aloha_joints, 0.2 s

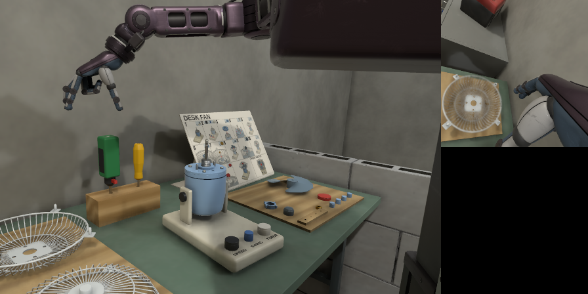R joints 82 76 -89 102 86 -47 2, 499 -313 313, 0 1 -100, 90 43 0, 81, tips 13 -11 103, 20 89 104, 6 89 105, -9 34 56, -18 33 50. Torso joints 786. Base. Camera 112 260 363, 19 -96 -20, -98 -20 4
[1.429, 1.322, -1.556, 1.783, 1.498, -0.814, 0.027, 1.00, 0.013, -0.011, 0.103, 0.020, 0.089, 0.104, 0.006, 0.089, 0.105, -0.009, 0.034, 0.056, -0.018, 0.033, 0.050, 0.786, 0.000, 0.000, 0.000]

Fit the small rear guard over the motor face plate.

[1.423, 1.321, -1.558, 1.801, 1.424, -0.819, 0.192, 0.79, 0.013, 0.003, 0.104, 0.020, 0.076, 0.106, 0.006, 0.077, 0.105, -0.009, 0.034, 0.056, -0.018, 0.033, 0.051, 0.786, 0.000, 0.000, 0.000]
